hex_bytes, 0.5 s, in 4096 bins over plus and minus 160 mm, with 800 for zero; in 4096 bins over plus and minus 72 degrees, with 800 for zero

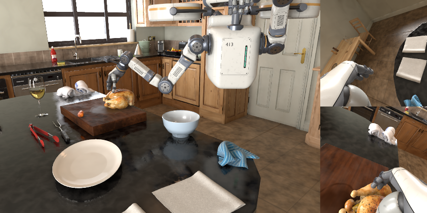R -290 358 1455, -20 97 -14, -52 1 85, 65, tips 19 7 124, 21 83 125, 4 91 125, -16 133 108, -36 121 88. L 250 -36 931, 0 100 0, 9 0 100, 96, tips 15 12 123, 21 -106 124, 4 -106 125, -13 -107 122, -28 -104 102. Camera 511, -1 31 95, 100 2 0

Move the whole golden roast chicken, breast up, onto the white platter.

7F07FB84A8027FF7FA5378008008008008008008008008008008008007FD803801800800800800800800000800800800800800800800800800800800800800800800
